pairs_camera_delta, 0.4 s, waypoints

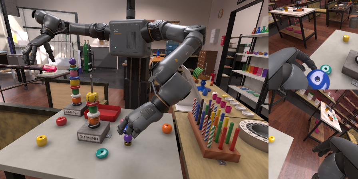R -475 -148 718, -3 95 31, -43 27 -86, 96, tips 17 -13 122, 29 106 123, 6 107 125, -18 107 121. L -16 144 495, -33 69 64, 72 -25 64, 32, tips 15 -12 123, 26 -77 125, 6 -45 64, -14 -43 57. Camera 401, 3 -95 -31

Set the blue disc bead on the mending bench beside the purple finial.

R: position x=+0 y=+0 z=+0 | L: position x=+14 y=+79 z=+12 rotation rx=-0.2 ry=-0.1 rz=-0.2 grip=-15 thumb thumb_x=+4 thumb_y=-21 thumb_z=-3 index index_x=-2 index_y=+20 index_z=-5 middle middle_x=+0 middle_y=+1 middle_z=+1 ring ring_x=+0 ring_y=+0 ring_z=+0
